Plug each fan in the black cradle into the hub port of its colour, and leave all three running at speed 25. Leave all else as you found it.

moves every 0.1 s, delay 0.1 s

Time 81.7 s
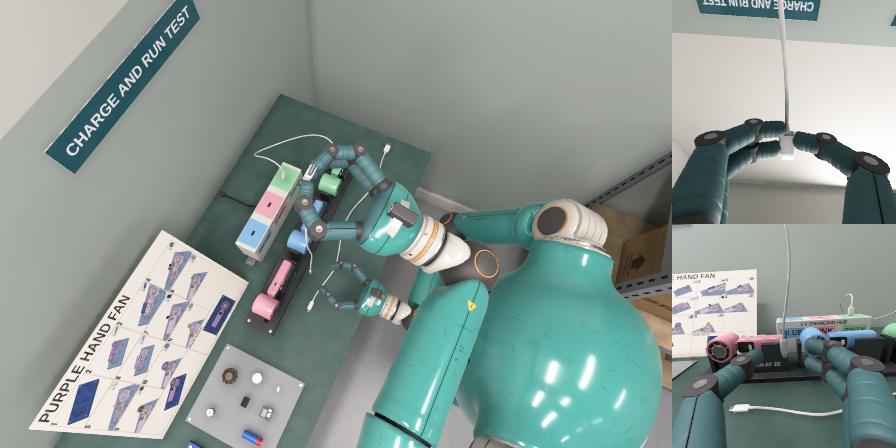C570 R498727298410500544544500590045t500468645i512531646m488531647e586741336 L492592301414471542456500410008t500517629i512494630m488490631e509606209

hold
hold
hold
hold
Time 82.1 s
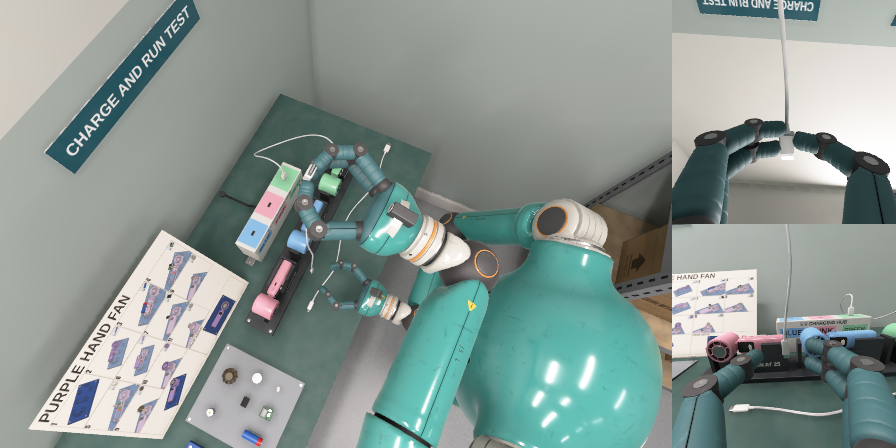C570 R498727298410500544544500590045t500468645i512531646m488531647e586741336 L492592301414471542456500410008t500517629i512494630m488490631e509606209

hold
hold
hold
hold
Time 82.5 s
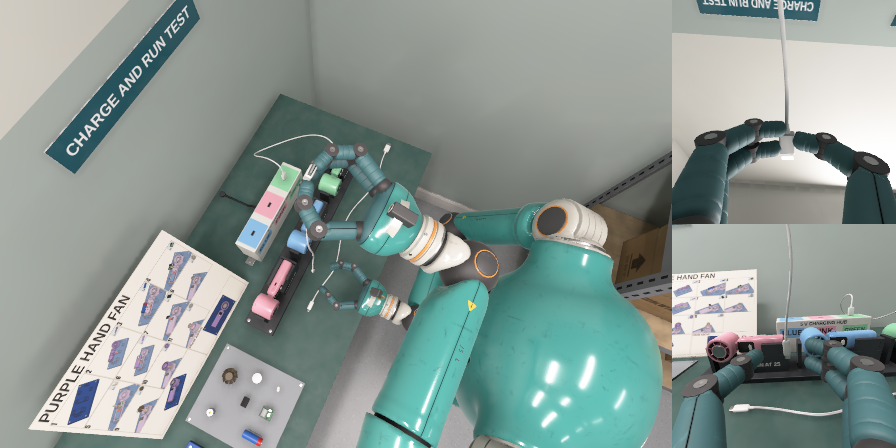C570 R498727298410500544544500590045t500468645i512531646m488531647e586741336 L492592301414471542456500410008t500517629i512494630m488490631e509606209

hold
hold
hold
hold
hold
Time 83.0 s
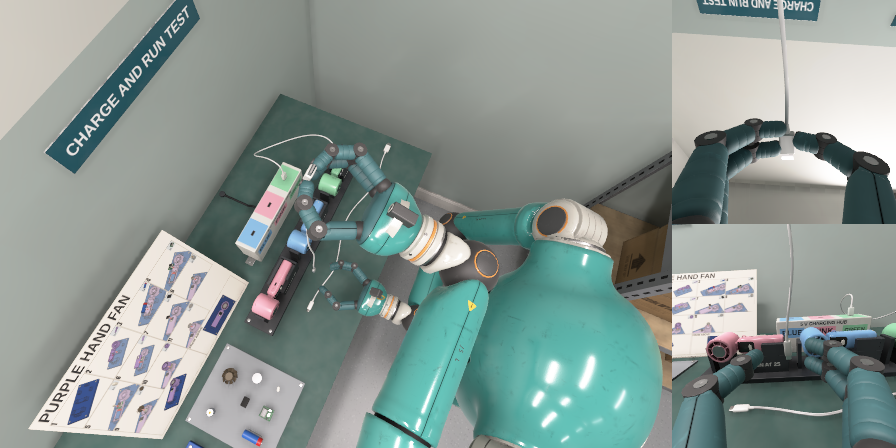C570 R498727298410500544544500590045t500468645i512531646m488531647e586741336 L492592301414471542456500410008t500517629i512494630m488490631e509606209

hold
R495502505505501500500t500502500i500499500m500498500
R488504509509501500500t500505500i500495500m500495500
R483502511508500500500 L499500500
R482500511504500500500t500505500i500495500m500495500
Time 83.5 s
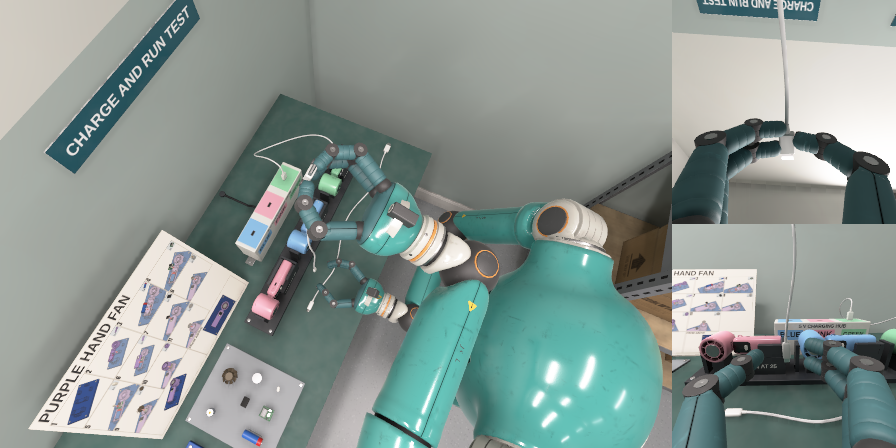C570 R494728301411495545545491589038t500472645i512527646m488527647e584740338 L492592301414471542456500410008t500517629i512494630m488490631e509606209

R487500507t500505500i500495500m500495500
R494500503501500500500i500495500
Rt500507498i500495499m500495499
R500500500t500502500i500498500m500498500
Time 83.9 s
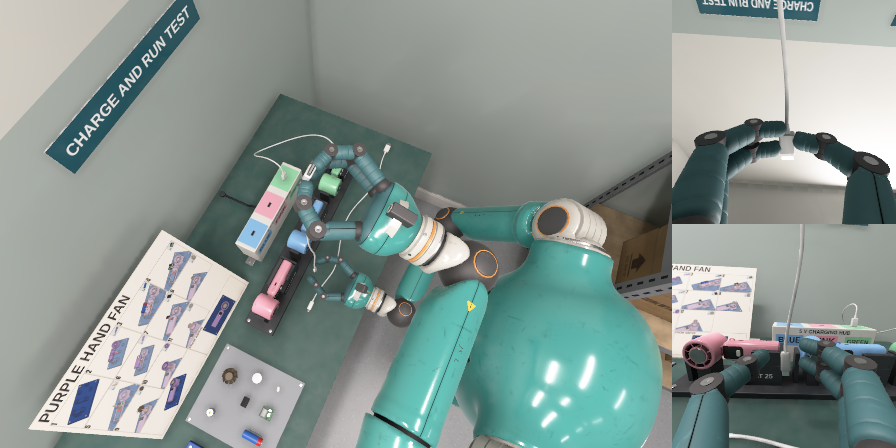C570 R490728303411495545545490589029t500476645i512523646m488523646e583739339 L491592301414471542456500410008t500517629i512494630m488490631e509606209

Rt500507498i500495499m500495499
Rt500498501i500500501m500500501
Rt500498501
hold
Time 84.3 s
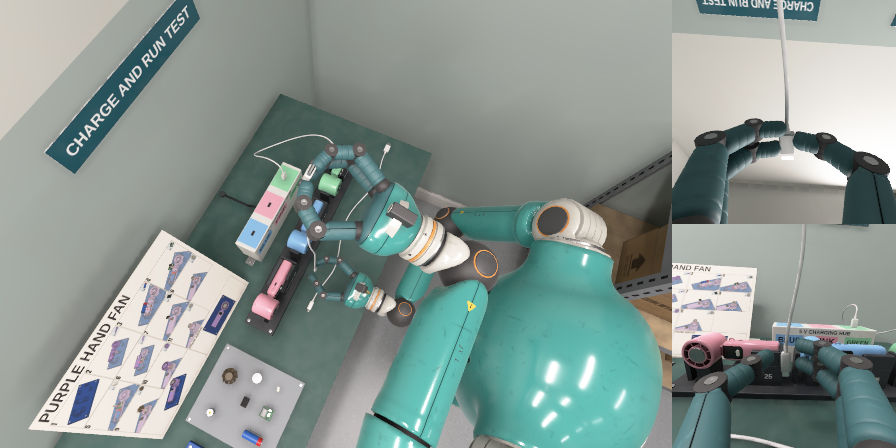C570 R490728303411495545545490589024t500479645i512520647m488520647e583739339 L491592301414471542456500410008t500517629i512494630m488490631e509606209

Rt500503501i500496500m500496500
R501500501500498499500t500505500i500495500m500494500
R502500501501497498500t500505500i500494500e501495510
Rt500506500i500495500m500494500
